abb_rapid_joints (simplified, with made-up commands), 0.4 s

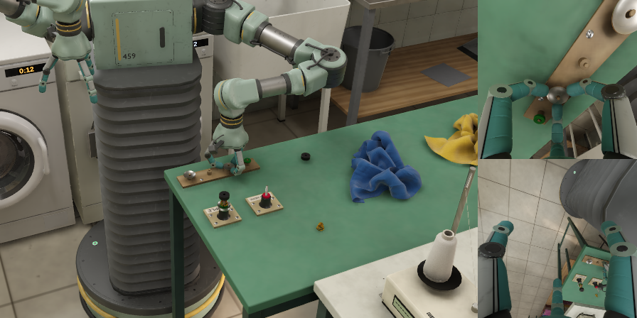R joints 143 47 -110 143 -80 91 148, 262 -193 258, 0 0 -100, 0 100 0, 142, tips 0 -82 147, 71 41 147, -71 41 147. L joints 79 48 -95 133 -137 103 -50, 354 196 11, 0 0 -100, -24 -97 0, 30, tips 0 24 133, 20 -12 133, -19 -11 133. Torso joints 371. Camera 1793 -159 1118, -78 21 -59, 23 97 4
T_ROB_R: MoveAbsJ [142.6,47.1,-110.2,143.5,-79.6,91.2,148.3], v10, fine, tool0;
T_ROB_R: g_MoveTo 142.1;
T_ROB_R: Set_thumb [0.0,-81.8,146.7];
T_ROB_R: Set_index [70.7,40.8,146.7];
T_ROB_R: Set_middle [-70.7,40.8,146.7];
T_ROB_L: MoveAbsJ [78.6,48.2,-95.3,132.8,-137.2,102.7,-50.2], v10, fine, tool0;
T_ROB_L: g_MoveTo 30.2;
T_ROB_L: Set_thumb [0.0,24.2,132.8];
T_ROB_L: Set_index [19.9,-11.6,132.7];
T_ROB_L: Set_middle [-19.0,-11.2,133.0];
Set_torso [371.1];

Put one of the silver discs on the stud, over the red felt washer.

T_ROB_L: g_MoveTo 12.4;
T_ROB_L: Set_thumb [0.0,22.2,130.9];
T_ROB_L: Set_index [14.3,-8.6,130.0];
T_ROB_L: Set_middle [-13.4,-8.0,129.2];
